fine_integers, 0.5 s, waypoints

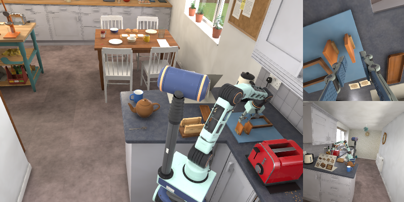R 546 -108 1063, 21 19 -96, -65 76 1, 33. Base. Camera -787 -167 2020, 69 42 -59, 56 -82 7
54640,-10752,106250,-9847,26998,1582,3341,0,0,0

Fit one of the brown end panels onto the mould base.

55186,-11577,106350,-10429,26724,1597,3342,-23,4,0
